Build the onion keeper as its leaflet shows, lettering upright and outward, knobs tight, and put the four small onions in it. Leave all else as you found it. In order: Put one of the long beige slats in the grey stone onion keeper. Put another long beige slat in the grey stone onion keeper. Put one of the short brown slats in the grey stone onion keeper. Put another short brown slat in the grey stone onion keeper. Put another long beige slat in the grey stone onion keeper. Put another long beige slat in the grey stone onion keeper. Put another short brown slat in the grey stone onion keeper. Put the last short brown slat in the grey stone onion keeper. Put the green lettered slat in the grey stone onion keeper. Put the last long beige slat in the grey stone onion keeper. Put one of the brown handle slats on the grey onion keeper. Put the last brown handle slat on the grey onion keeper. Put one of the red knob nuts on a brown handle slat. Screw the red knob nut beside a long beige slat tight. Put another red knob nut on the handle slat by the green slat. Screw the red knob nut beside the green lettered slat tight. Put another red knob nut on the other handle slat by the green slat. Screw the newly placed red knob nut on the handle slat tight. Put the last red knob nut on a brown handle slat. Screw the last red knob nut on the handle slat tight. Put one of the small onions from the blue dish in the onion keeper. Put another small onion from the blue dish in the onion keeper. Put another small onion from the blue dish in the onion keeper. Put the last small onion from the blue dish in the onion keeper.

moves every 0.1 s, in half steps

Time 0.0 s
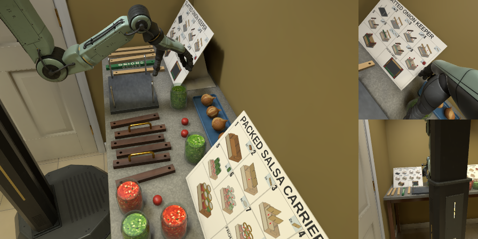C543 R495643477500600500588500547115t519487648i527625649m505626650r484626645e393622448

hold
hold
Ri501500500m501500500r500488501
Ri502500500m502500500r500451492
Ri503500500m502500500r502431465
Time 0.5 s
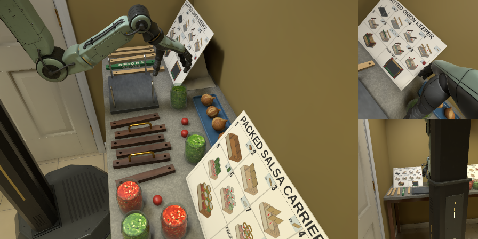C543 R495643477500600500588500547115t519487648i529625649m507626650r483588642e393622448

Rm502500500r503444438
Rr504476447
hold
Rr500499493
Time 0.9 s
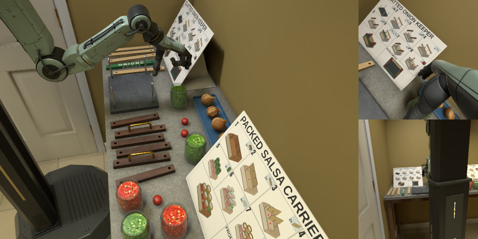C543 R495643477500600500588500547115t519487647i530625649m508626650r487549581e393622448

Ri500499500r500500498
R494496509500496500500t500504501i500494501m500496500
R484490523500488500500t500507501i500491501m500493500
R469482544500476500500t500509501i500490500m500490500
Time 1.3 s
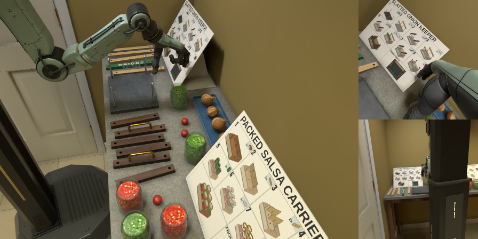C543 R492641481500600500585500553106t520493649i530616650m508620650r487549580e393622448

R455474566500464500500t500510500i500490500m500490500
R446472581500458500500t500510500i500490500m500490500
R442476586501456502500t500510500i500490500m500490500
R440486587501454502500t500510500i500490500m500489500
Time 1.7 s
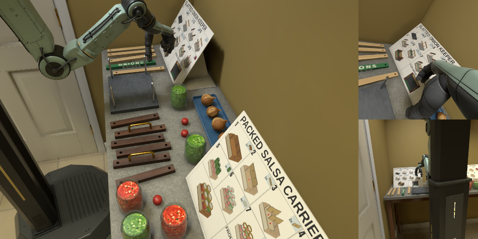C543 R480636499501600500564500577080t520506649i530603650m508606650r487549580e393622451

R440496587501452502500t500511500i500490500m500489500
R440504590501452502500t500511500i500489500m500489500
R440514590501454502500t500510500i500489500m500490500
R440524587501454502500t500510500i500489500m500490500
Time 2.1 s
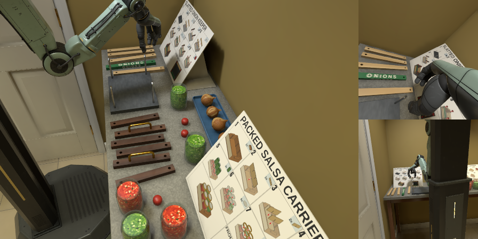C543 R467638519501600499532501595053t520519649i530589650m508592650r487549580e394622455

R443530584501454502500t500509500i500495500m500489500
R444538582503456501500t500509500i500495500m500495500
R446546581503458501500t500503500i500496500m500495500
R446552579501460502500t500503500m500497500
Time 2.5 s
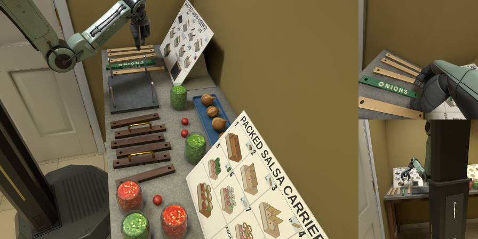C543 R455646537501600499499501600036t520528649i530582650m508584650r487549580e394621461

R447556576501460502500t500504499i500497499m500497499
R451560571503462501500t501515497i500493498m500493498r500500497
R457564565503466501500t500502500i500501500m500499500r500499500
R469554547503476501500t500505499i500499500m500497500r500500499
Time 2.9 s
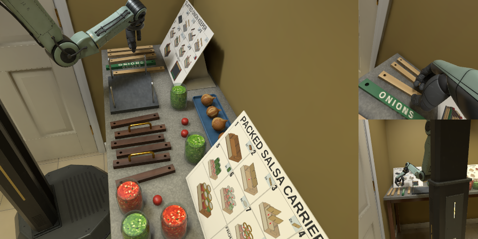C543 R445658551501600499474501597022t520537647i530578649m508579649r487548578e395619467

R483538525503486501500t499494501i500504501m500503501r500500502
R492522510
hold
R500500500
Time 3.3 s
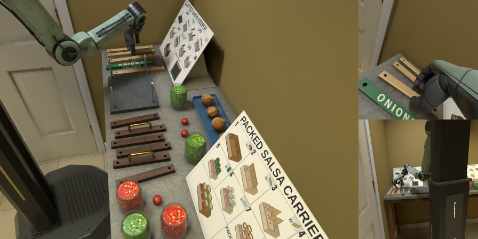C543 R443664554500600500468500595031t519531648i530581650m508581650r487548580e395619469

R500500500500500500500
hold
R500510500
R501524502
R499536503
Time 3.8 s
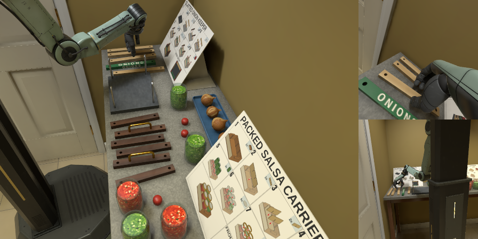C543 R443666554500600500468500595031t519531648i530581650m508581650r487548580e395619469

R499542503
R500538500
R500526500
R500514500
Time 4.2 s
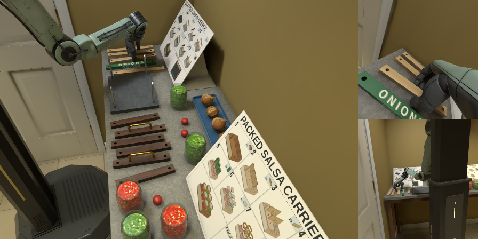C543 R443674555500600500468500595031t519531648i530581650m508581650r487548580e395619468

hold
hold
Rt500502500i500498500m500498500
Rt500504500i500495500m500495500
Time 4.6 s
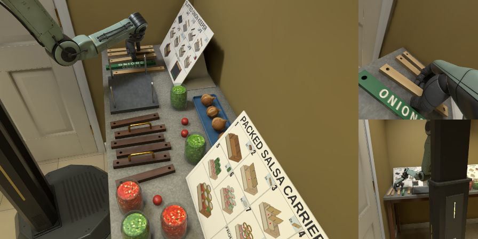C543 R443675555500600500468500595031t519531648i530581650m508581650r487548580e395619468

hold
Rt500504500i500495500m500495500
Rt500499500i500499500m500499500
Rt502515496i499493498m500493497r500500498
Rt503530490i498486495m499487494r500500496
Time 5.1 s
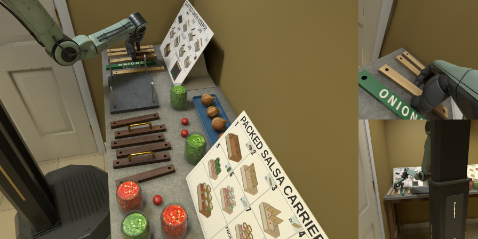C543 R443675555500600500468500595023t519535648i530576650m508576650r487549580e395619468

Rt504538484i498482493m499483492
Rt504536485i498482493r500500496
Rt505536485i498480493m499481492r500500497
Rr500500497
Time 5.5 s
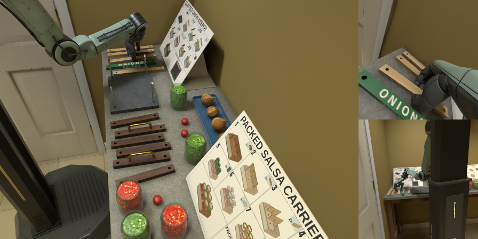C543 R443675555500600500468500595020t519537648i531576650m508576649r487549574e395619468

Rt504534486i497481493m499482492r500500497
Rt504531488i497483494m499484493r500501497
R500496500t503527490i497486495m499486494r500501497
R502484499t503525492i498487496m500487495r500501497
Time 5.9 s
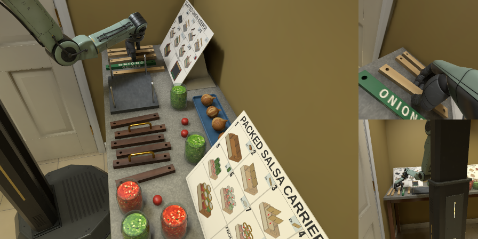C543 R443674555500600500468500595020t519537648i530576650m508576650r487549571e395619468

R503466493500504500500t503524492m500488495
R508444480500514500500r499501498
R516430463500526500500t502523492i498488496r499502499
R523426444501538502500
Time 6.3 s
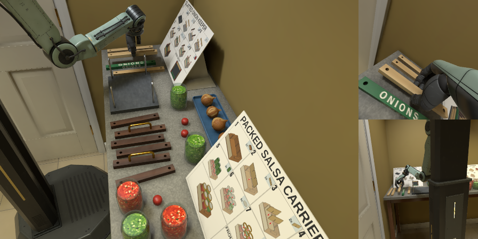C543 R445663551501600500479500598020t520537648i530576650m508576650r486551568e393620465

R529428431499548503500t502524492i498487496
R532432426498554501500t502526491i499486495m499487494
R536438424497556499500
R536442421497558499500
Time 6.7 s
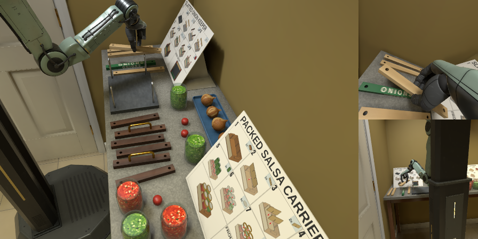C543 R452648534500600501518499598020t519537648i531575650m508576649r486552568e387623457

R537448418498558501500t503527491
R537454415498560501500
R537460415497560499500
R537470415497560499500
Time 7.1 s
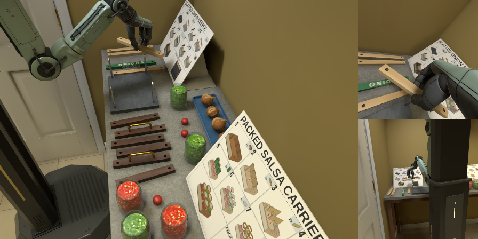C543 R460637516500600501560500580020t519536648i531575649m508576649r486552568e382624451

R539478417497562499500
R537486415497562499500
R537494418497560499500
R534502425497554499500
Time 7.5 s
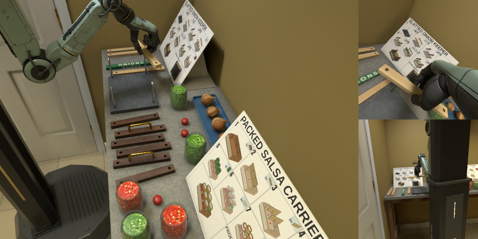C543 R467634499500600501587500549020t519536648i531575649m508576649r486552568e379625449

R528510438497544499500
R517514465499526498500
R507514486499512498500
hold
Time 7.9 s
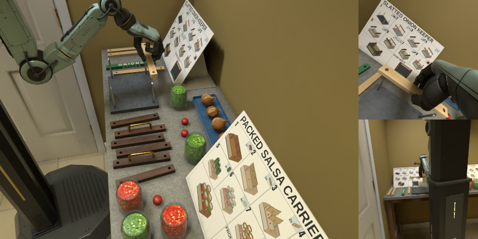C543 R472636488500600501597500523020t519536648i531575649m508576649r486552568e377625447

R502502499
hold
hold
R494512499497500499500
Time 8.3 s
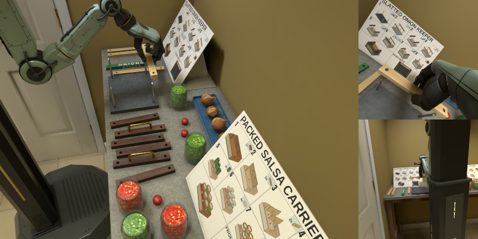C543 R472637488501600500597499523020t519536648i531575649m508576649r486552568e377625447

R489522498
R491524497498500501500
R496520498
R500516500
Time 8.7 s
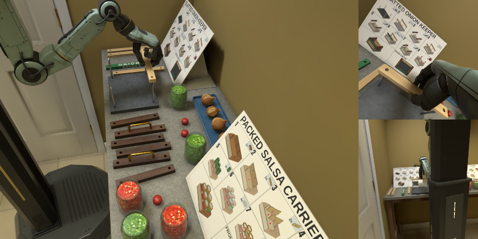C543 R471642487500600499597500523020t519536648i531575649m508576649r486552568e373625446

R501514502
R500512500
R499508498
R500504500
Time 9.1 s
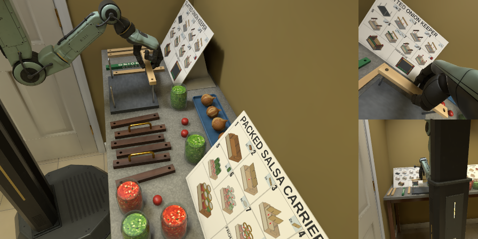C543 R471644487500600499597500523020t519536648i531575649m508576649r486552568e372625445

hold
R500500500
hold
R500500500t504528490i497486496m499487495
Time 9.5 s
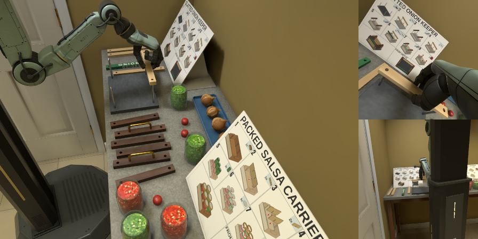C543 R471645487500600499597500523020t519536648i531575649m508576649r486552568e372625445

R500506500500496500500
R500510500
R500508500502504499500
R500506500502512499500t503526491i499486496m500488495
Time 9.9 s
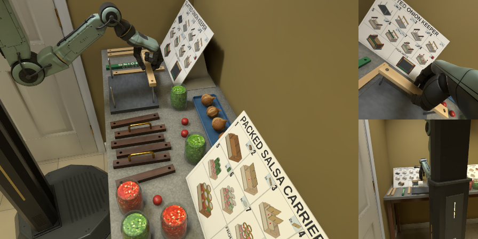C543 R471646487500600500598500522020t519536648i530575650m508576650r486552568e371625445

R500506500499506498500
R500506500499496498500t504525492i498488496
R500504500500496500500t504524492m499489495
Rt503522493i498489496m499489496
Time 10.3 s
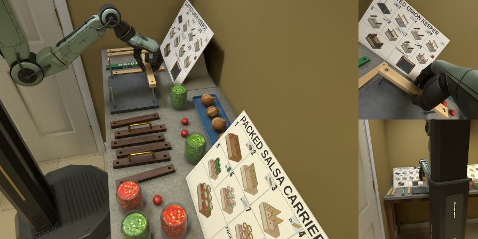C543 R471647487501600499598500522020t519536648i530575650m508576650r486552568e370625445

Rm499490496
hold
R500502500
R500512500t503524492i499488496m499489495
R500524500
R500536500
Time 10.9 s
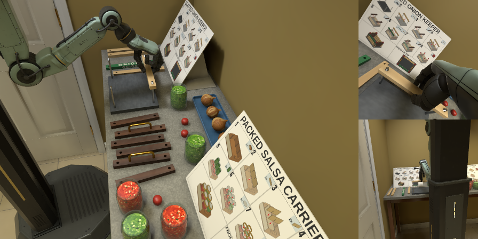C543 R471650487500600499597500522020t519536648i531575650m508576650r486552568e369625444

R500546500t504525491m500488495
R500552500
R500552500
R497550499
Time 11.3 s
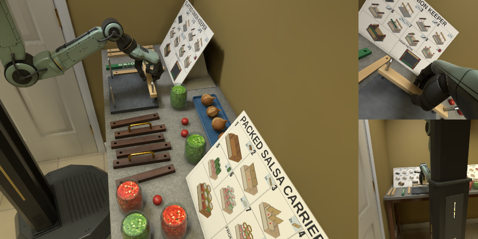C543 R471661487500600499597500522020t520536648i531575650m509576650r486552568e366625443

R497546499
R500534500t503526491i498487496
R500522500t502520494i498490497m499491496
R500510500t501507498i499497499m500497499
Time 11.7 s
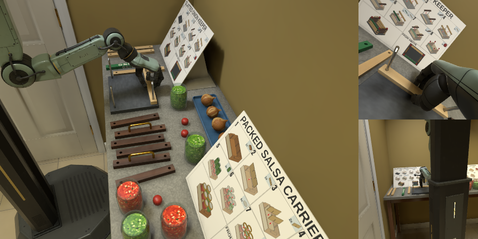C543 R471669487500600499597500522020t520536648i531576650m509576650r486552568e364625442

Rt500499500i501500500m501500500
Ri500501500m500501500
Ri500501500
Rt500500499i500501500m500501500
Rt500498500i500503500m500503500
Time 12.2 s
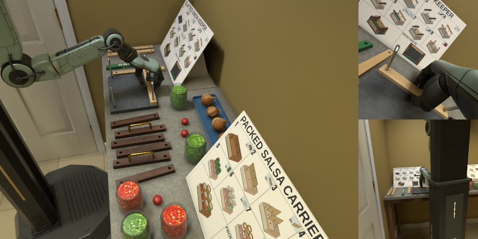C543 R471670487501600499598500522025t520534648i531578650m509578650r486552568e364625442

Rt500494500i500506500m500506500r500499503
Ri500505500r500499506
Rt500497501r500499506
Rr500499506
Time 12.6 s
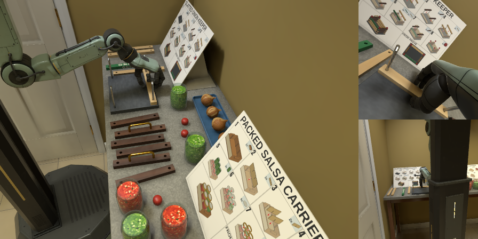C543 R471670487501600499598500522036t519529649i531583650m509584650r486550574e364625442

Rm499500500r501498505
Rr501498504
Rr500499503
hold
R500498500r500500501
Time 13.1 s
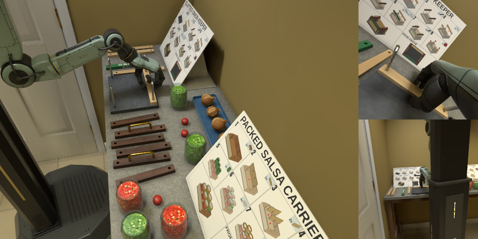C543 R471670487501600499598500522036t519529649i531583650m508584650r486548580e364625442

R497486499500498500500
R491470501500494500500t500502500i500498500m500498500
R469454501500482500500t500505499m500498499r500500499
R449444503500466500500t500502500m500498500r500501500
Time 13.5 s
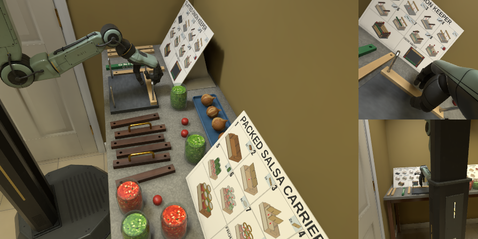C543 R468663488501600499596499529032t520531649i531582650m508582650r487548580e362625441

R432446506501452502500r500500501
R424454512499444503500t500499500r500500501
R432464524499438503500
R444474532499436503500
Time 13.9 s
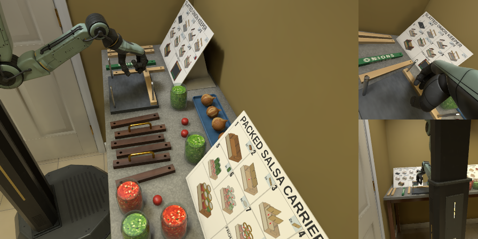C543 R452653491501600499576500565031t519531649i531581650m508581650r487548580e356624439

R459484544501436502500
R472494552502438503500
R486506562501438504500
R501514571499436503500
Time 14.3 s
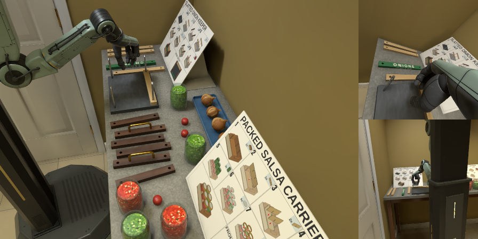C543 R445651502501600499538501593031t519531649i531581650m508581650r487549580e364625442

R515524581501438502500
R526530586502442503500
R534536583502446503500
R535540575503454501500
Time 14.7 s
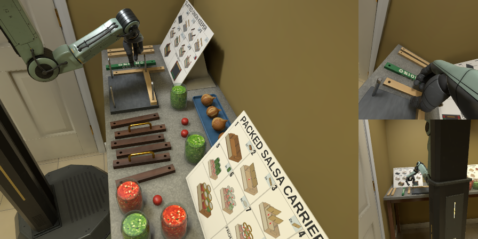C543 R450658520500600499493501600031t519531649i531581650m508581650r487549580e384624452

R524534551503470501500
R512522526503486501500
R504510509
hold
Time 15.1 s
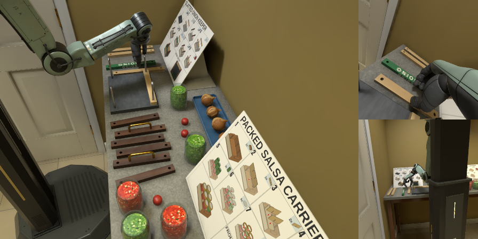C543 R454663527500600500479500598031t519531649i531581650m508581650r487549580e392622457

R500502500500500500500
hold
R501502502
R502512499
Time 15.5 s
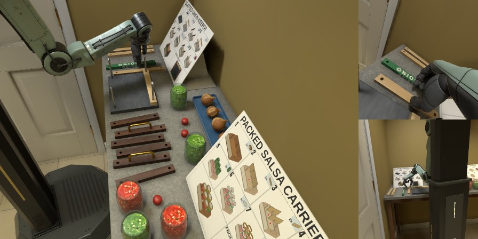C543 R454664527500600500479500598031t519531649i531581650m508581650r487549580e392622457

R501526494502498499500
R501536494
R501542497
R501534502
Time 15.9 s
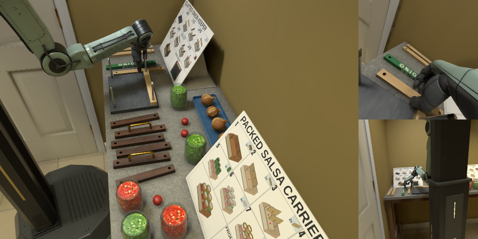C543 R454671526500600500478500597031t519531649i531581650m508581650r487549580e391622456

R501522504
R499512503
R499508503t500499500
hold
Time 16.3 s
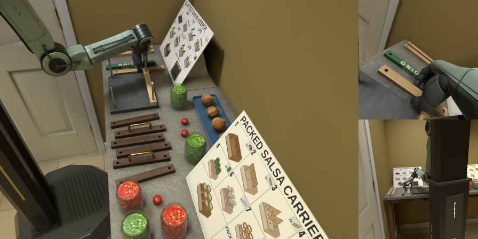C543 R454675527500600500478500598031t520532648i531581650m508581650r487549580e391622456

R500502500
Rt500501500i500498500m500498500
Rt500504500i500494500m500495500
Rm500495500
Rt500504500i500495500m500495500
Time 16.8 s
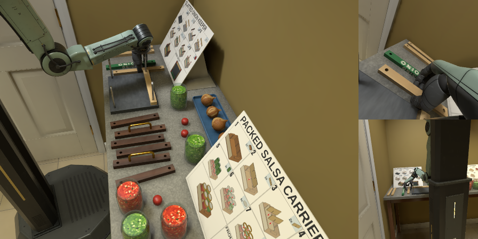C543 R454675527500600500478500598025t520533649i531577650m508577650r487549580e391622456

Rt500501500i500499500m500499500
Rt501514496i499493497m500494497r500500498
Rt503529490i498486495m499487494r500500496
Rt504536486i497483494m499484493
Rt504536485i497482493m499483492r500500496
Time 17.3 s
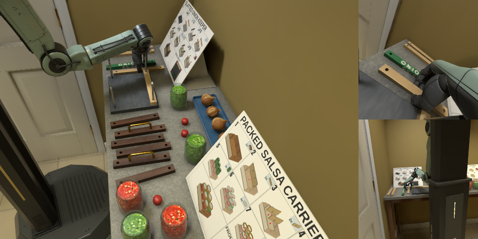C543 R454675527500600500478500598020t520536648i531575650m508575649r487549577e391622456

Rt504536485i497481493m499482492r500500497
Rt504535486m499483492r500500497
Rt504533487i497482494m500484493r500500497
Rt503530489i498483495m500485494r500501497
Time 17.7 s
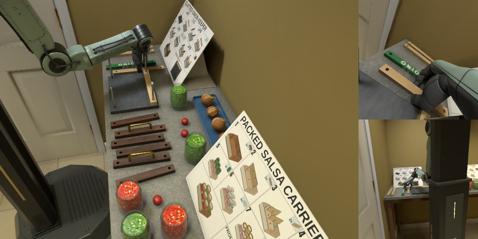C543 R454675527500600500478500597020t520536648i530575650m507575649r487549573e391622456

R500498500t503527490i498485495m500487494r500501497
R500482500t502525492i498486496m500488495r500501497
R500460500t502523493i498487496r500501497
R500434500t502521494i498488497m499489496
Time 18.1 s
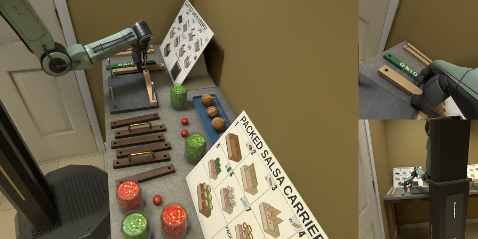C543 R454671527500600501478499598020t519536648i531575650m509575650r487550569e391622456

R500418500t502520494i498490497m499490496r500502499
R500410500t502519495m499491497
R500410500t501518495i499491497m500492497
R501410502
